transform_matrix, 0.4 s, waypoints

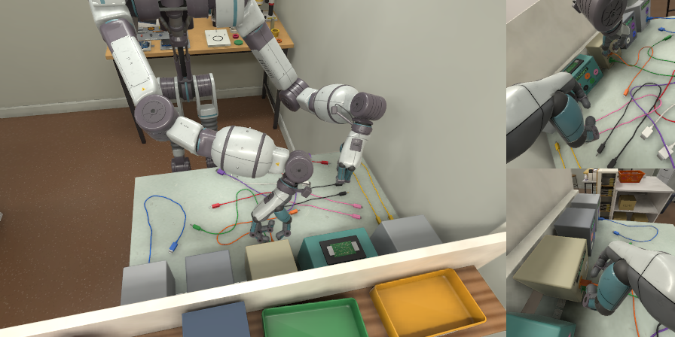R 783 213 99, 50 13 -86, -9 -98 -20, 8, tips 24 38 133, 26 79 136, 9 54 92. L 614 492 154, -2 -2 -100, -90 43 1, 11, tips 24 -36 133, 26 -80 135, 9 -54 92. Base. Camera 1180 28 943, -63 17 -76, 21 98 4
right matrix: 0.863 -0.094 0.497 0.783 -0.179 -0.976 0.126 0.213 0.473 -0.198 -0.859 0.099; gripper: 0.008; thumb: 0.024 0.038 0.133; index: 0.026 0.079 0.136; middle: 0.009 0.054 0.092
left matrix: -0.432 -0.902 -0.019 0.614 -0.901 0.432 -0.024 0.492 0.029 0.007 -1.000 0.154; gripper: 0.011; thumb: 0.024 -0.036 0.133; index: 0.026 -0.080 0.135; middle: 0.009 -0.054 0.092
base: 0.000 0.000 0.000

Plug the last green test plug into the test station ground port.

right matrix: 0.877 0.003 0.481 0.737 -0.080 -0.985 0.152 0.132 0.474 -0.171 -0.864 0.134; middle: 0.009 0.054 0.093
left matrix: -0.422 -0.905 -0.058 0.624 -0.897 0.426 -0.119 0.375 0.133 0.002 -0.991 0.133; gripper: 0.010; thumb: 0.024 -0.036 0.134; index: 0.026 -0.081 0.136; middle: 0.009 -0.054 0.093
